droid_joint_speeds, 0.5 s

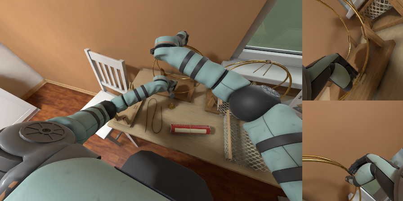R joints 91 2 -60 60 31 -104 111, 648 112 1070, 60 -14 -79, 78 -12 62, 13, tips 12 27 104, 17 52 104, 3 54 105. L joints 41 27 -36 85 36 -63 47, 603 111 796, 18 -5 -98, -94 29 -19, 0, tips 17 -37 68, 15 -39 104, 5 -37 63. Torso joints 240. Base. Head 24 49. Camera 131 33 1353, 50 27 -83, 40 -91 -5

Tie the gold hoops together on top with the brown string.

[0.03, 0.01, 0.15, 0.25, 0.15, -0.36, 0.03, 0.66, 0.000, 0.000, 0.000, 0.000, -0.005, 0.004, 0.000, -0.002, 0.002, -0.09, 0.08, 0.09, 0.47, 0.13, -0.44, 0.20, 1.00, 0.000, 0.000, 0.000, 0.000, 0.000, 0.000, 0.000, 0.000, 0.000, 0.001, 0.000, 0.000, 0.000, 0.00, 0.00]
